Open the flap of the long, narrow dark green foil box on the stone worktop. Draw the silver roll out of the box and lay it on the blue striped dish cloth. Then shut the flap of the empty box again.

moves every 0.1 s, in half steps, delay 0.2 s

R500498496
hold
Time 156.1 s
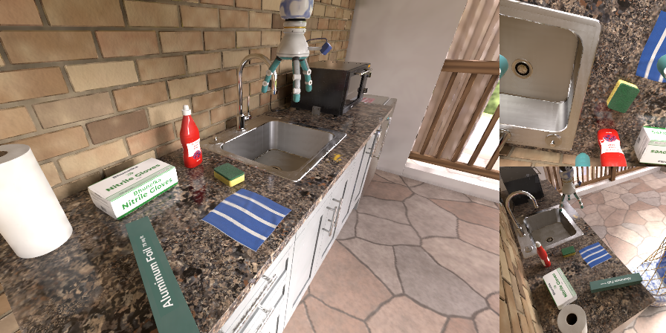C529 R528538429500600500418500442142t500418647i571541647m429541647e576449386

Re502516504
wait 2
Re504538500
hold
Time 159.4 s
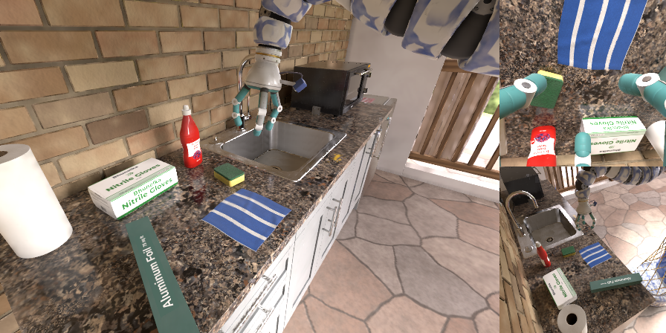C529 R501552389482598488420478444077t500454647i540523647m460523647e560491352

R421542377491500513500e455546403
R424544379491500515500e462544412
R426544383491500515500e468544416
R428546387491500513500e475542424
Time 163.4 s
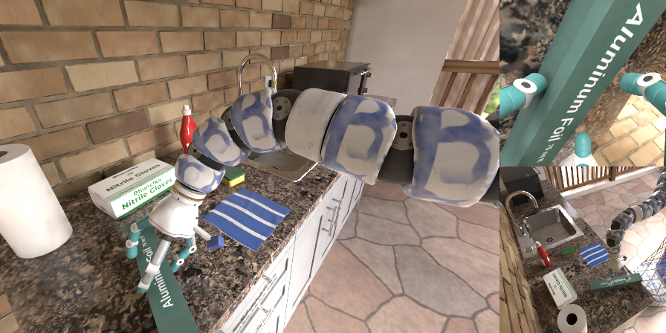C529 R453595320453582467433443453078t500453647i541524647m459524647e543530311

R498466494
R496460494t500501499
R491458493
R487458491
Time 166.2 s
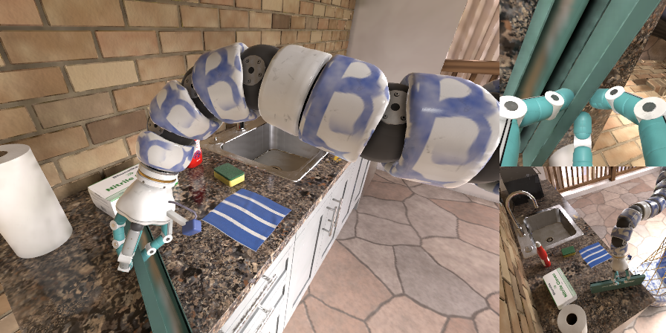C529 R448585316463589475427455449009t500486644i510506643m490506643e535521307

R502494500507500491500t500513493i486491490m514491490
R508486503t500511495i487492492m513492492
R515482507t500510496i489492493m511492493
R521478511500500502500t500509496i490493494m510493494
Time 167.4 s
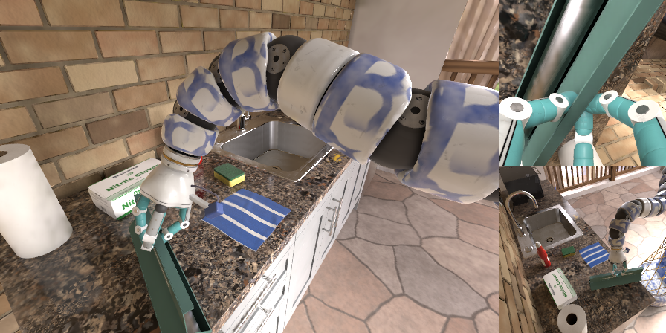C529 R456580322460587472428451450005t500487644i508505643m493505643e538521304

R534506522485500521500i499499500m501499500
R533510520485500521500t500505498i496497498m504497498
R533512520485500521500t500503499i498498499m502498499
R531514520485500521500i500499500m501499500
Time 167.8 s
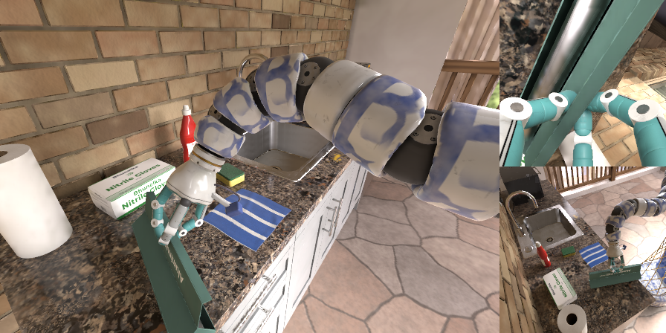C529 R461581326450580465435439455006t500487645i509505644m491505644e545527305

R529516518489500517500t500501500i502500501m499500501
R529520516491500511500t500500501i502501501m498501501
R525520514i503501501m497501501
R523522512i502501501
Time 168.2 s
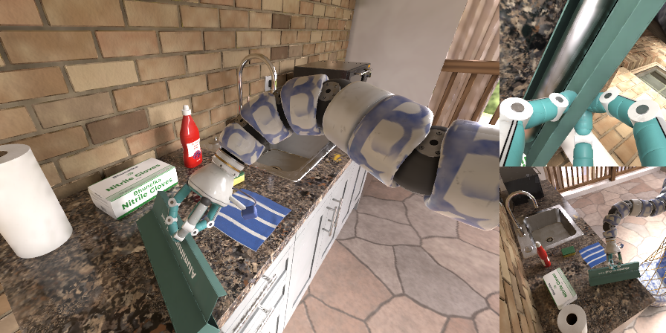C529 R466583329442571460442430459006t500487645i509506644m492506644e551532308

R521522513
R519524511i501500501m499500501
R517524509
R517524509t500499500i501500501m499500501
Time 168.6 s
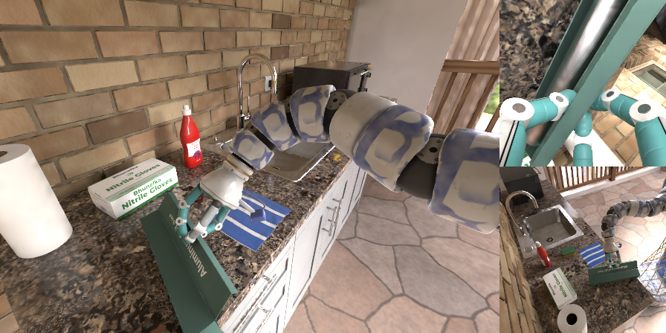C529 R470587331441570459443428461010t500486646i511506645m489506645e555535310

R513520507
R508514505
R504506502
Rt500501500
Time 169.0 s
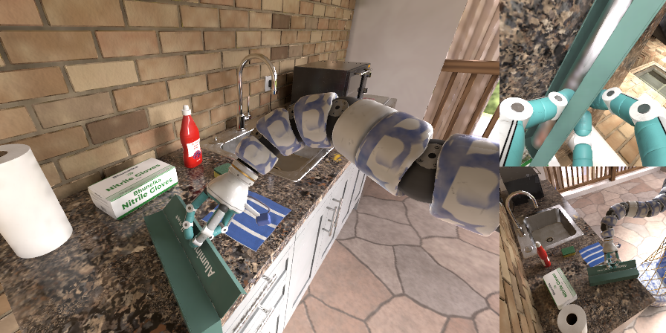C529 R472591333441570459443428461012t500485647i512507646m488507646e556538312

hold
hold
R493500492509500489500
R487500489518498477500t500500499
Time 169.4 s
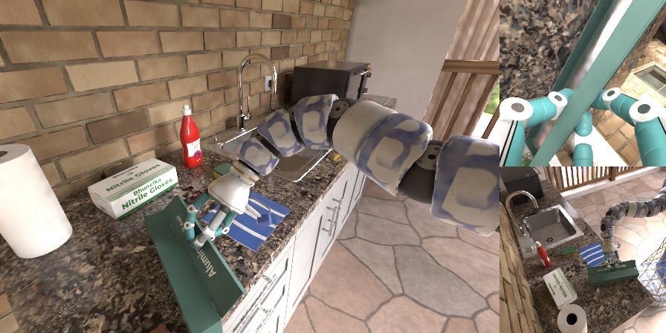C529 R472591333441570459443428461012t500485647i512507646m488507646e557538312

R481502485526498466500t500498500i502501500m498501500
R479502485527498462500t500495500i504502500m496502500
R483506485529500460500t500489500i510506500m489506500
R487506489529500460500t500476499i520511500m480511500
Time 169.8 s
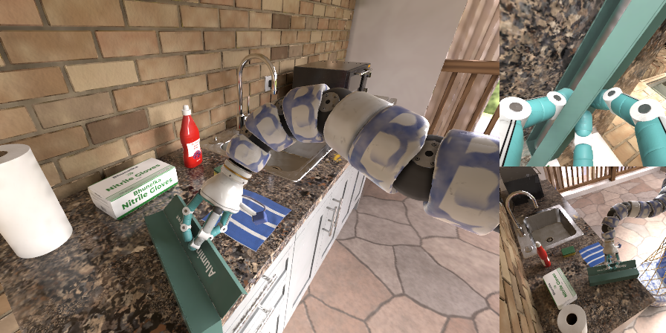C529 R471592333450579465435439454015t500483647i513508646m488508646e553536310

R494506494527502462500t500474499i523513500m477513500
R498510498524502468500t500483499
R500512500t500494500i509505500m491505500
R500512500509500489500
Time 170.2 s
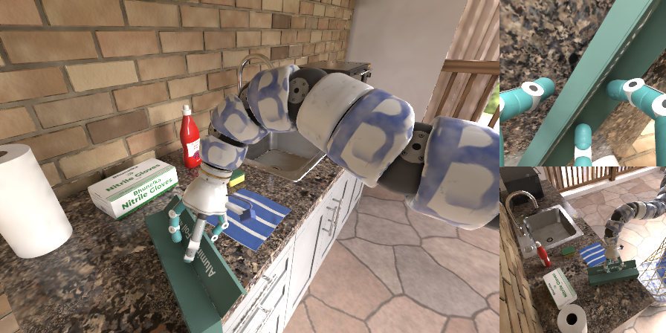C529 R470594331468592477425461447061t500458646i532519647m468519646e544530306

hold
R502506500
R506506502m499500500
R508506503i501499500
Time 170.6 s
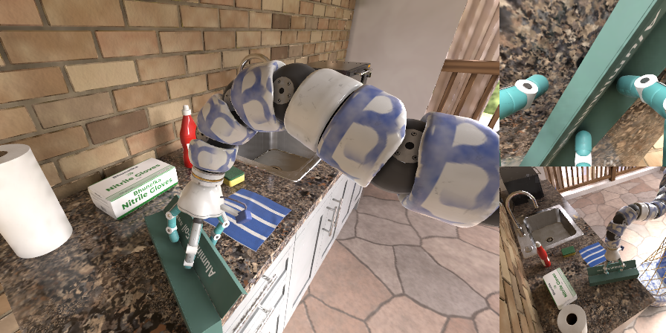C529 R470595332474595482422469445071t500456646i538523646m463522646e541529305

R512506505
R515504507m498498500
R515504507i501496500
R515504507i500496501m499496501
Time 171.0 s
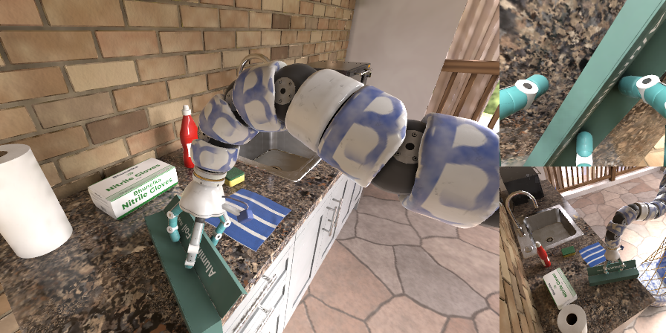C529 R471595333474595482422469445073t500456646i538525646m462524646e541529305

R510504505i500495501
Rm500496501
hold
R502504498502500498500
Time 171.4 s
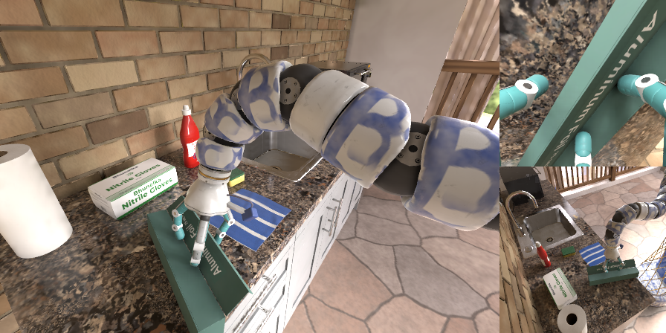C529 R473595334474595482422469445073t500456646i538522647m461522647e542530305

R495502492509500487500
R489498489516500477500
R481494483522500470500t500501500i499500500
R481494483522500468500m500500501
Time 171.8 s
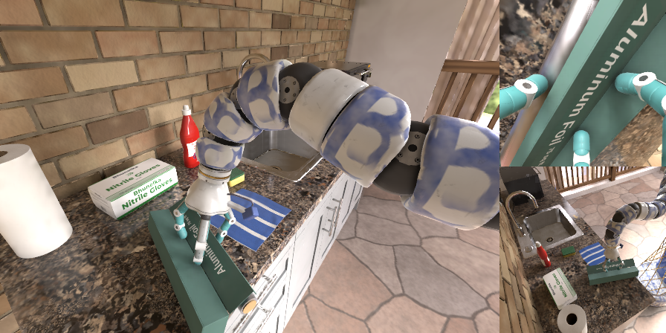C529 R473595334477596484422472445072t500455646i539520647m462520647e542530305

R481494481520500471500i499501500m499501500e449458493
R485494485515500479500e462464499
R493494490502500498500i499501500
R502490496489500517500m499501500
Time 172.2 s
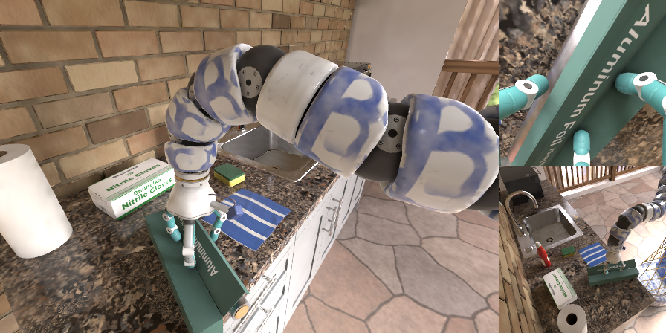C529 R470594332492600495419490443071t500456646i539521647m462521647e534524303

R508486501478500532500i499501500
R512484505473500538500i500501500m500501500
R512484505471500540500
R511484507475500538500
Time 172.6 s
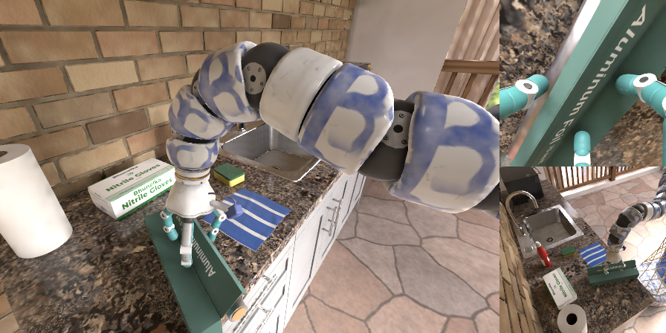C529 R470592331485598489420481443072t500456646i538522647m461522647e534524303

R508490503482500527500
hold
hold
R502500496498500502500
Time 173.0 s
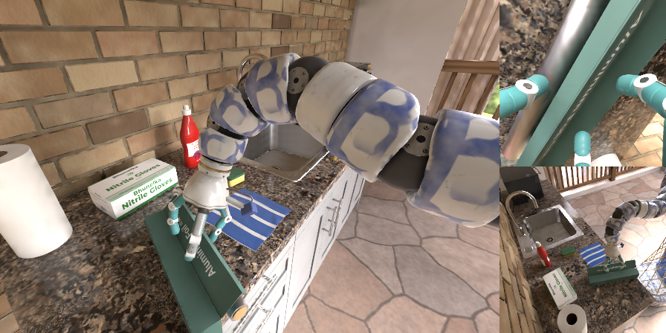C529 R471590332467592477425460447072t500456646i538522647m462522647e543528304

hold
hold
R500500498
hold
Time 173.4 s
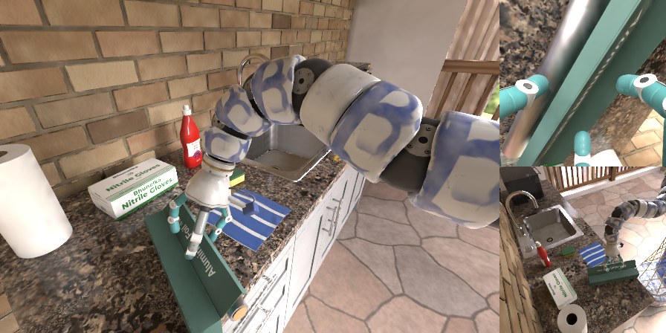C529 R471590332465591476426458448072t500456646i538522647m462522647e544529305

R502500500498500502500t500512500i490494500m510494500
R506500502495500508500m511494500
R510500505489500515500t500512500i490494500m511494500
R513502507487500517500t500512500i489494500m511494500
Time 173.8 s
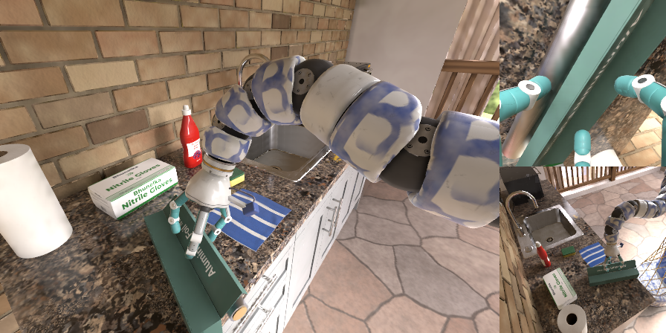C529 R471590333465590476426457448062t500462647i534520647m466520647e544529305

R511502507487500519500t500512500i489494500m511494500
R506500506487500519500t500512500i489494500m511494500
R504500502487500519500t500503499i496498498m504498498
R502500500487500519500t500512495i485491492m516491492
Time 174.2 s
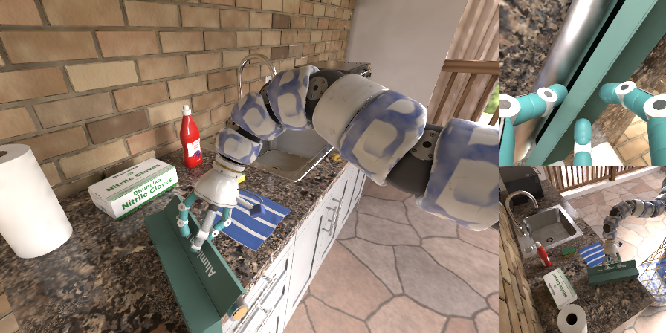C529 R472590333457585470430448451032t500477647i521512647m479512647e548531307

R500500498485500521500t500503499i496497498m504497498
R498502496485500521500t500513495i485491493m515491493
R496500494487500519500t500520489i479487485m521487485
R493496490489500517500t500523486i475485480m525484480
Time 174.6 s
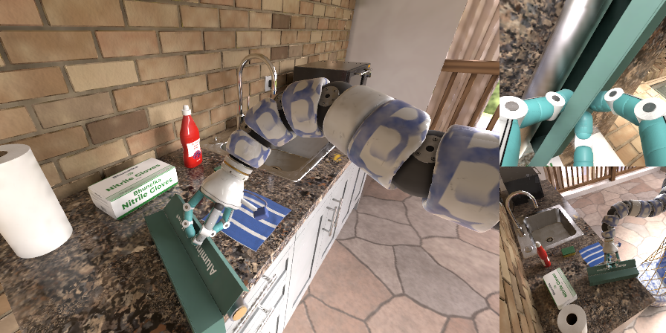C529 R472590334448578464436437455013t500484645i512507643m489507643e552534309

R489488489491500513500t500515491i483489486m517488486
R487480489t500511494i485490490m515490489
R481474487t500509496i488492493m513492492
R477468484t500508496i489493493m511493493
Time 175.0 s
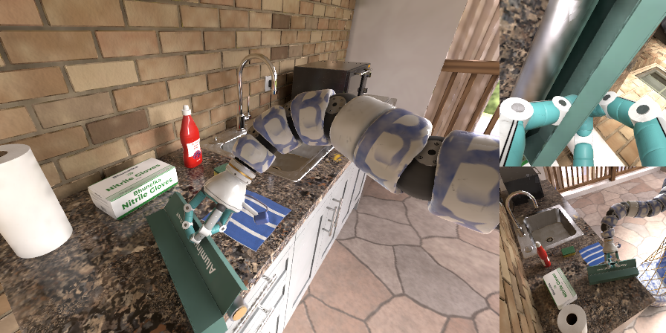C529 R471589332442570459442429460000t500492641i505504640m495504640e555537311

R475468480502500500500t500507497i491494494m510494494
R470468476504500496500t500506498i492495496m508495496
R466470472507500489500t500504498i495496497m505496497
R462474469513500481500t500503499i497498498m503498498
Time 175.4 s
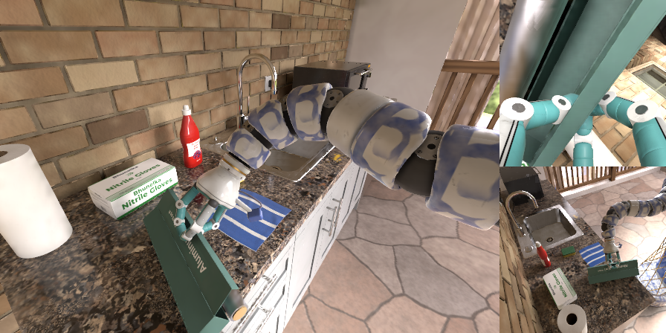C529 R467585330441570459443428460000t500491643i506504641m494504642e554535311

R460478467518500475500t500501500i500499500m500499500
R457482465520500473500t500499501i502501501m498500501
R456484467522500472500t500498501i503501502m497501502
R456488469520500473500t500499501i503501502
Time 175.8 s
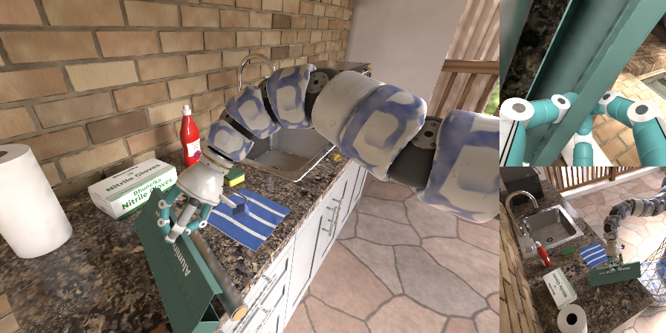C529 R462582326449578464436437455002t500489644i507504643m493504643e548529308

R458496467518500475500t500499501i503501502m497501502
R458500469516500477500t500499501m498501501
R460502471515500483500i502501501m498501501
R464506470511500485500
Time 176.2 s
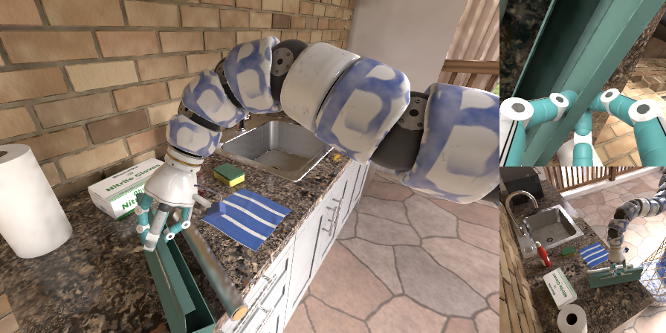C529 R455581322461588472428452449008t500487646i510506645m490506645e539522305

R468506474509500489500e471472514
R474510478m499501501e479478519
R479512481
R481512485i501501501
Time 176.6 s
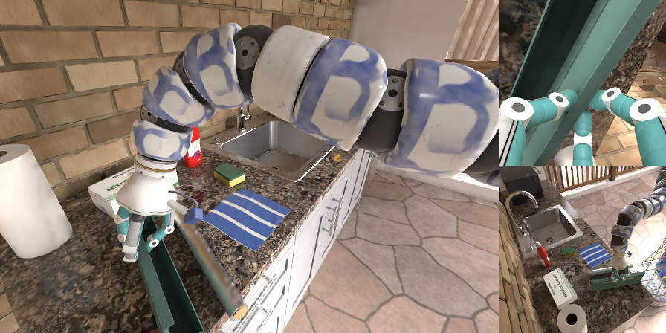C529 R450582318469592478425462447010t500486646i511507645m489506645e533517307

R485516483t500498500i502501501m499501500
R487516485
R489512489
Rt500499501m498501501
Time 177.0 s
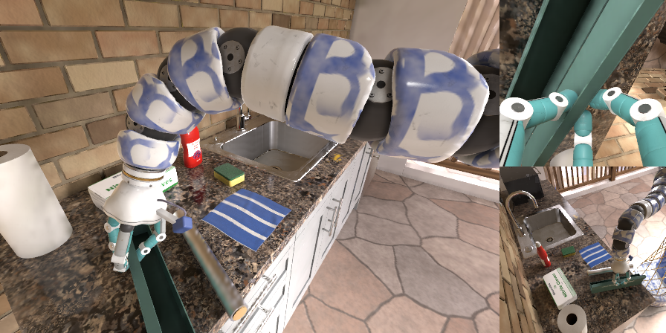C529 R446584316469593479424463446012t500486646i512507646m488507646e531515309

Ri501501500
hold
R500500498
hold
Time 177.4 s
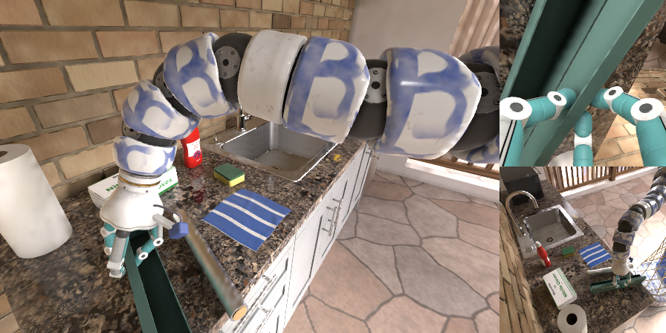C529 R445586315469593478424463446015t500484647i513508646m486508647e530516310

hold
hold
Rt500494500i505502501m495502500
Rt500483500i515508501m485508500
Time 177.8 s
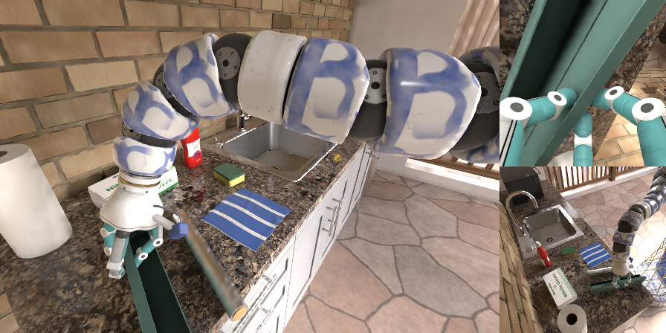C529 R445586315469593478424462446016t500484647i514508646m486508647e530516310

Rt500473500i525514500m475514500
Rt500465500i531518500m469518500
Rt500462499i534520499m466520499
Rt500469499i529517499m471517499
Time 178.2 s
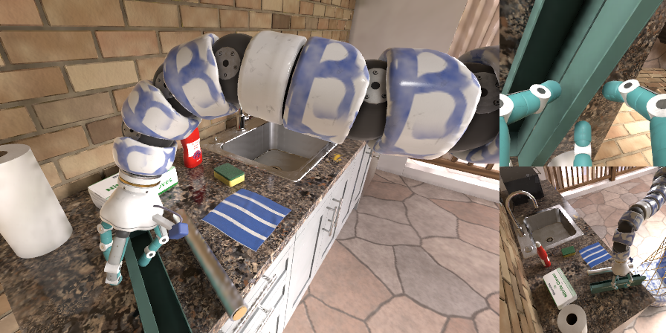C529 R445586315469593478424462446056t500463647i531518647m469518647e530516310

Rm481511499
Rt500490499
hold
hold
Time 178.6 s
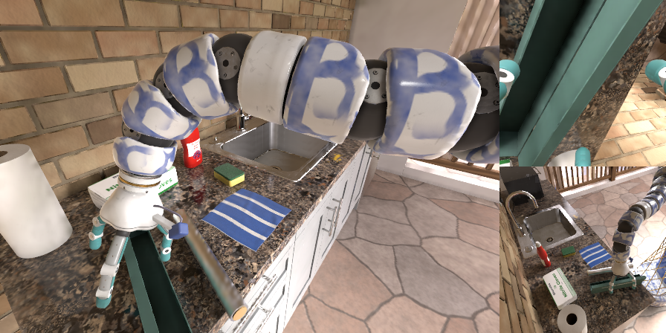C529 R445586315469593478424462446129t500427647i563536647m437536647e530516310

Rt500500501
Rt500501500
R502496500
R508484503502500498500
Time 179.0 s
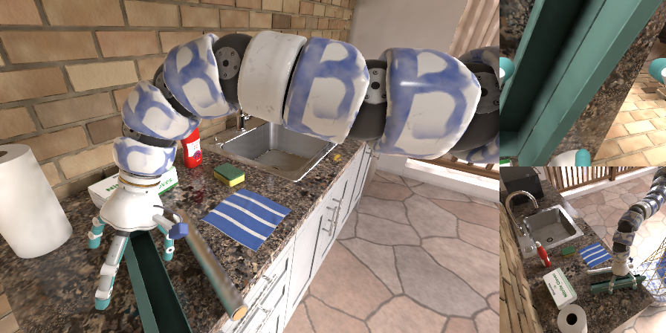C529 R445586315469593478424462446133t500424647i564537647m436537647e530516310

R517472511504500494500
R529466518507500491500
R542468525509500487500
R557480536511500483500
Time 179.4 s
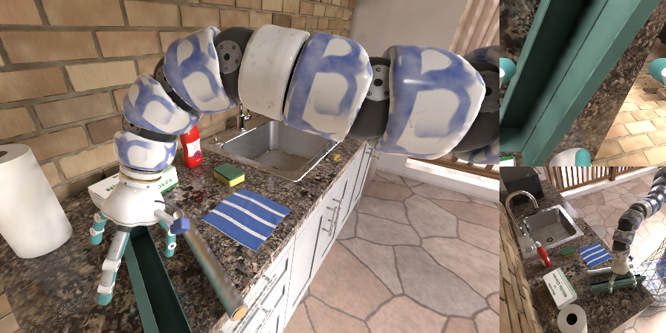C529 R446584316471593479424464446133t500425646i564537647m436537647e530515309

R567492546515500479500
R578512551516500475500
R580526553520502473500
R578542553520502471500
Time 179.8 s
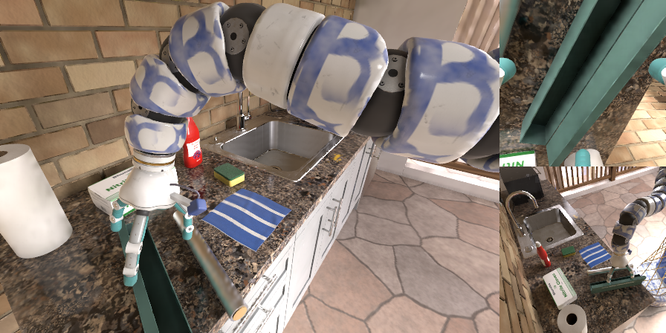C529 R455581322479597485421474444133t500425646i564537647m436537647e531513306

R569554547520502471500
R557554540518502475500
R542544529515502481500
R525528516509502487500
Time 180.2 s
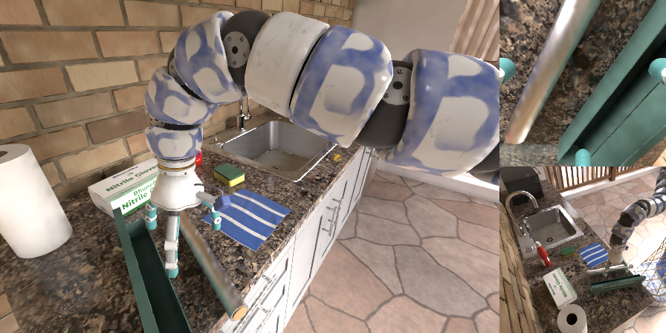C529 R467587330493600495418491443133t500425646i564537647m435537647e531515304

hold
hold
R502500500
hold
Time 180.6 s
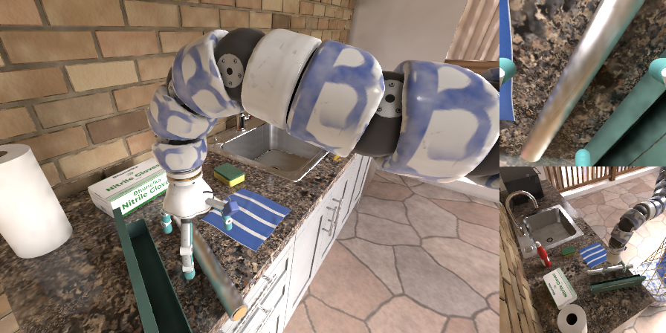C529 R471592333500600500417500444133t500425646i564537647m435537647e531517304

hold
R502514498t500512500i490494500m510494500
R502532498500498500500
R502546498t500511500i490494500m509495500
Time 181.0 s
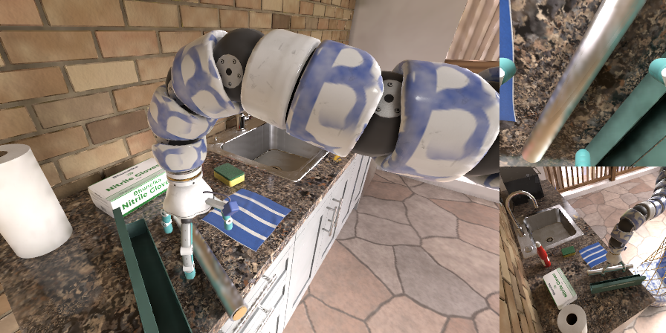C529 R471592333500600500417500444132t500426646i564537647m436537647e531517304

R500552498t500506500i490494500m509495500
R502550496t500504500i490494500m510494500
R502546496t500504500i490494500m510494500
R502532498t500506500i490494500m510494500
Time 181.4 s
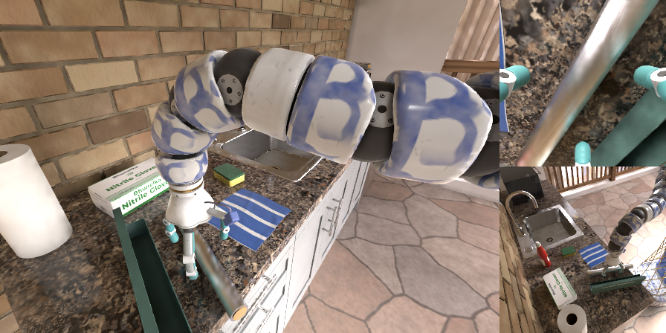C529 R471599334500600500418500443103t500439646i551529647m448530647e531520306

Rt500508500i490494500m510494500
Rt500509500i490494500m510494500
Rt500509500i490494500m510494500
Rt500510500i489494500m511494500
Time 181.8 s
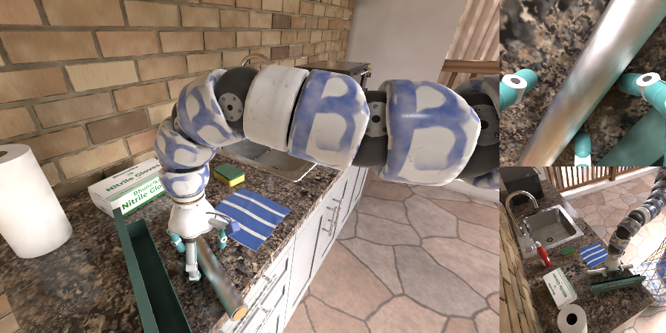C529 R472604334500600500418500443080t500447646i539522647m460523647e532523308

Rt500512500i489494500m511494500
Rt500512500i495497500m505497500
Rt500512500i495497500m505497500
Rt500512500m504498500
